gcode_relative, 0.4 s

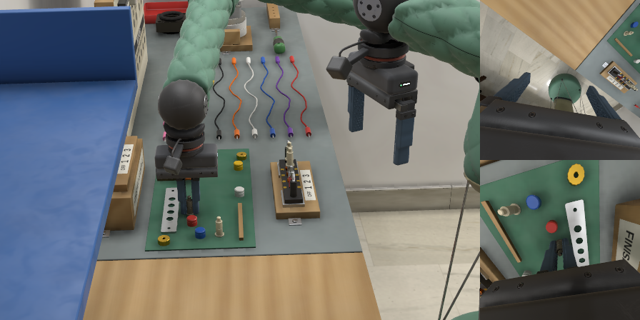R 811 -110 16, 0 0 -100, 92 -39 0, 11. L 630 226 265, 0 0 -100, 0 -100 0, 110. Camera 1232 1108 790, -35 -81 -47, -91 41 -2

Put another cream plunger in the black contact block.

T1 G91 G1 X-2.4 Y-0.3 Z6.5 A-0.2 B0.1 C0.0 S7.1
